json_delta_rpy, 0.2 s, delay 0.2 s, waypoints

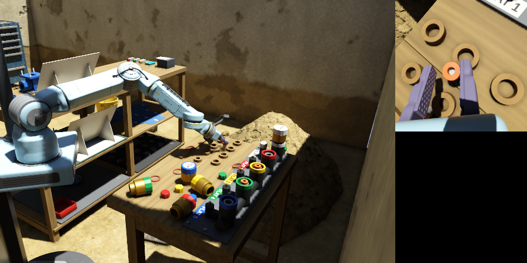R 816 19 45, 79 4 -61, 4 -100 0, 33. Base. Camera 341 -1201 674, 25 88 -41, 97 -26 3

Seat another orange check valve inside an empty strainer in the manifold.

{"arm": {"position": {"x": 1.6, "y": 1.6, "z": -5.0}, "rotation": {"roll": -0.2, "pitch": 0.3, "yaw": -0.1}}, "base": {"forward": -0.1, "left": 0.2, "turn_left": 0.0}}
